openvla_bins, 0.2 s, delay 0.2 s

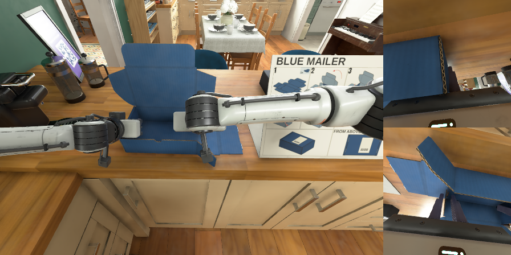R 20 -1 552, 0 10 100, -100 1 0, 24. L -209 -20 597, 3 -15 99, -100 -3 2, 9. Base. Head 0 45. Camera 427, 0 -71 -71

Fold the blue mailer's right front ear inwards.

127 121 106 105 127 132 47 128 123 122 128 128 128 0 128 128 128 128 128
